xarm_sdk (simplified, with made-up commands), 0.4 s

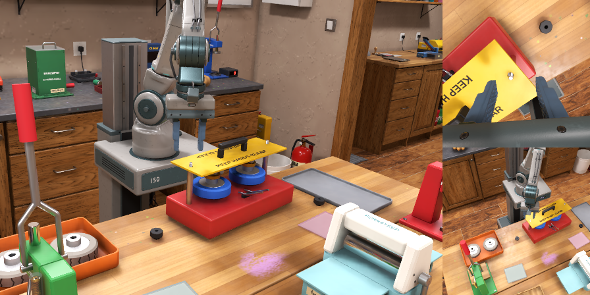R 450 -149 221, 0 0 -100, -46 -89 0, 47. Base. Camera 1319 -788 599, -72 61 -33, 63 77 7
arm.set_servo_cartesian([449.6, -148.6, 221.2, -179.8, -0.2, -27.5])
arm.set_gripper_position(367)
base.move(0.0, 0.0, 0.0)

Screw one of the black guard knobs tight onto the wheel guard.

arm.set_servo_cartesian([454.8, -200.9, 211.1, -180.2, 0.0, -10.2])
base.move(0.0, 0.1, 0.0)
